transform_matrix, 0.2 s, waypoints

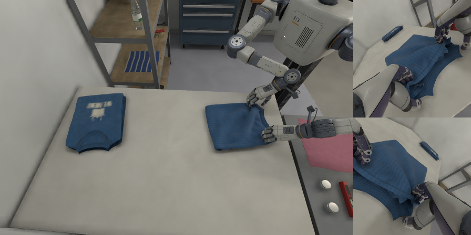R 390 124 827, 5 -2 -100, 93 -35 5, 60, tips 15 9 124, 21 84 125, 4 85 125, -12 84 122, -28 87 110. L 459 310 826, -5 -14 -99, -75 65 -5, 58, tips 15 -10 124, 21 -84 126, 4 -84 125, -12 -84 121, -28 -87 109. Base. Camera 1064 439 1641, -24 -48 -84, -88 48 -2
right matrix: 0.355 0.934 0.050 0.390 0.935 -0.354 -0.019 0.124 0.000 0.053 -0.999 0.827; gripper: 0.060; thumb: 0.015 0.009 0.124; index: 0.021 0.084 0.125; middle: 0.004 0.085 0.125; ring: -0.012 0.084 0.122; little: -0.028 0.087 0.110
left matrix: -0.655 -0.754 -0.049 0.459 -0.743 0.655 -0.137 0.310 0.135 -0.053 -0.989 0.826; gripper: 0.058; thumb: 0.015 -0.010 0.124; index: 0.021 -0.084 0.126; middle: 0.004 -0.084 0.125; ring: -0.012 -0.084 0.121; little: -0.028 -0.087 0.109
base: 0.000 0.000 0.000

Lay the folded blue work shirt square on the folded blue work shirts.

right matrix: 0.354 0.934 0.050 0.390 0.935 -0.354 -0.019 0.124 0.000 0.053 -0.999 0.823; middle: 0.004 0.084 0.125; ring: -0.012 0.084 0.121
left matrix: -0.655 -0.754 -0.050 0.459 -0.743 0.655 -0.136 0.311 0.135 -0.052 -0.989 0.823; thumb: 0.015 -0.010 0.125; middle: 0.004 -0.083 0.125; little: -0.028 -0.086 0.109
